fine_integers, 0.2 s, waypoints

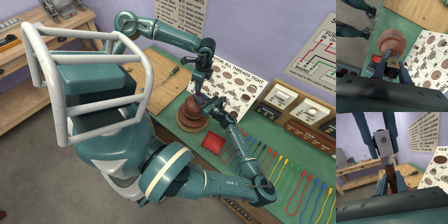R 454 -41 262, 16 99 0, 99 -16 -1, 22. L 453 -43 330, 0 0 -100, 98 19 0, 33. Base. Camera -10 -288 928, 36 37 -85, 67 -74 -3
45369,-4143,26200,-13285,-11233,-13234,2182,45309,-4253,32961,-19922,-24244,43,3298,0,0,0

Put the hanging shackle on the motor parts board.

45314,-4252,26197,-13386,-11347,-13207,983,45407,-4225,33239,-19986,-24206,-49,2309,-63,-26,-2
